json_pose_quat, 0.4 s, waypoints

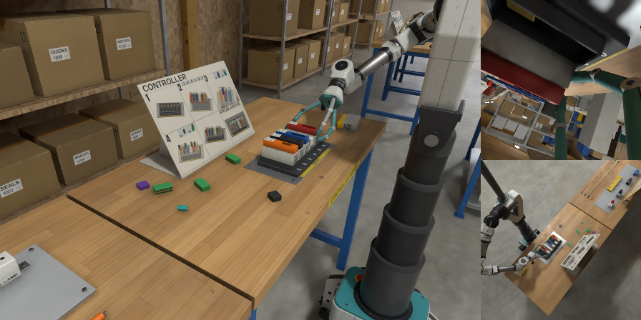R 349 -68 926, -4 81 -58, -100 -3 2, 87, tips 0 -110 193, 17 10 199, -18 10 199. Base. Camera -15 967 1398, 48 -74 -48, -83 -55 2
{"arm": {"position": [0.349, -0.068, 0.926], "rotation": [0.310, -0.635, 0.623, 0.336], "gripper": 0.087, "thumb": [0.000, -0.110, 0.193], "index": [0.017, 0.010, 0.199], "middle": [-0.018, 0.010, 0.199]}, "base": [0.000, 0.000, 0.000]}

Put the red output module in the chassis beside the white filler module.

{"arm": {"position": [0.344, -0.069, 0.928], "rotation": [0.318, -0.638, 0.617, 0.333], "gripper": 0.105, "thumb": [0.000, -0.138, 0.177], "index": [0.018, 0.011, 0.202], "middle": [-0.016, 0.011, 0.202]}}
